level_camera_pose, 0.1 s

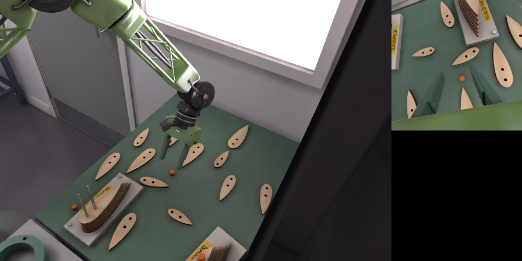R -49 745 612, -30 84 -45, -84 0 55, 56. Camera 827, 3 70 71, 100 -4 0
R488686403470584455416500555056

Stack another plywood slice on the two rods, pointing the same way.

R500688411478591466416500555056
